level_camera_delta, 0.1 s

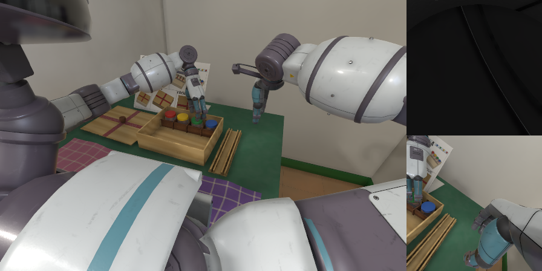R 198 355 610, 0 100 -1, 30 0 95, 56, tips 22 20 154, 30 96 155, 6 96 155. L -30 470 797, 2 100 -1, -46 2 89, 56, tips 21 -20 153, 30 -96 155, 6 -96 154. Base. Camera 1376, 1 60 80, 100 -1 0

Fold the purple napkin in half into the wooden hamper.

R500500500500500500499t500500500i500500500m500500500 L499485500500493500494t500496500i500502500m500501500
